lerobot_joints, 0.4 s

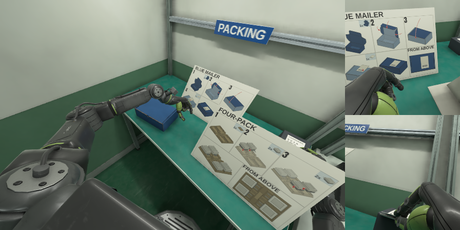R joints 11 21 7 72 131 -23 -90, 614 -346 88, 80 35 -48, 57 -20 80, 0, tips 14 39 124, 23 49 125, 6 53 125, -10 41 57, -22 41 52. L joints 55 50 -58 86 91 -48 18, 560 179 144, -15 -55 -82, -97 26 1, 34, tips 15 -13 124, 15 -81 125, 6 -43 74, -10 -40 66, -21 -39 60. Torso joints 456. Base. Camera 96 37 627, 63 32 -71, 45 -89 0
{"right_j1.pos": 11.2, "right_j2.pos": 21.4, "right_j3.pos": 6.9, "right_j4.pos": 72.3, "right_j5.pos": 131.3, "right_j6.pos": -23.4, "right_j7.pos": -90.5, "right_grip.pos": 0, "right_thumb_x.pos": 14.4, "right_thumb_y.pos": 39.2, "right_thumb_z.pos": 124.1, "right_index_x.pos": 22.6, "right_index_y.pos": 48.6, "right_index_z.pos": 125.0, "right_middle_x.pos": 5.5, "right_middle_y.pos": 53.3, "right_middle_z.pos": 124.9, "right_ring_x.pos": -10.3, "right_ring_y.pos": 41.1, "right_ring_z.pos": 57.0, "right_little_x.pos": -21.6, "right_little_y.pos": 41.0, "right_little_z.pos": 51.5, "left_j1.pos": 54.8, "left_j2.pos": 49.8, "left_j3.pos": -58.1, "left_j4.pos": 85.7, "left_j5.pos": 90.9, "left_j6.pos": -47.8, "left_j7.pos": 17.7, "left_grip.pos": 36, "left_thumb_x.pos": 15.2, "left_thumb_y.pos": -12.6, "left_thumb_z.pos": 124.5, "left_index_x.pos": 15.0, "left_index_y.pos": -80.8, "left_index_z.pos": 125.3, "left_middle_x.pos": 6.5, "left_middle_y.pos": -43.4, "left_middle_z.pos": 74.0, "left_ring_x.pos": -9.8, "left_ring_y.pos": -40.2, "left_ring_z.pos": 66.4, "left_little_x.pos": -21.3, "left_little_y.pos": -38.7, "left_little_z.pos": 59.7, "t1.pos": 456.2, "forward.pos": 0.0, "left.pos": 0.0, "turn_left.pos": 0.0}

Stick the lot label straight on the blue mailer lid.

{"right_j1.pos": 12.8, "right_j2.pos": 27.7, "right_j3.pos": 1.8, "right_j4.pos": 76.7, "right_j5.pos": 129.6, "right_j6.pos": -17.3, "right_j7.pos": -81.1, "right_grip.pos": 0, "right_thumb_x.pos": 17.1, "right_thumb_y.pos": 56.4, "right_thumb_z.pos": 117.5, "right_index_x.pos": 21.7, "right_index_y.pos": 43.9, "right_index_z.pos": 122.2, "right_middle_x.pos": 5.2, "right_middle_y.pos": 45.8, "right_middle_z.pos": 121.2, "right_ring_x.pos": -10.6, "right_ring_y.pos": 41.3, "right_ring_z.pos": 56.8, "right_little_x.pos": -21.4, "right_little_y.pos": 41.4, "right_little_z.pos": 51.0, "left_j1.pos": 54.8, "left_j2.pos": 49.8, "left_j3.pos": -58.1, "left_j4.pos": 85.7, "left_j5.pos": 90.9, "left_j6.pos": -47.8, "left_j7.pos": 17.7, "left_grip.pos": 36, "left_thumb_x.pos": 15.3, "left_thumb_y.pos": -12.6, "left_thumb_z.pos": 124.5, "left_index_x.pos": 15.1, "left_index_y.pos": -80.8, "left_index_z.pos": 125.3, "left_middle_x.pos": 6.5, "left_middle_y.pos": -43.4, "left_middle_z.pos": 74.1, "left_ring_x.pos": -9.8, "left_ring_y.pos": -40.4, "left_ring_z.pos": 66.3, "left_little_x.pos": -20.6, "left_little_y.pos": -38.8, "left_little_z.pos": 59.0, "t1.pos": 456.3, "forward.pos": 0.0, "left.pos": 0.1, "turn_left.pos": 0.0}
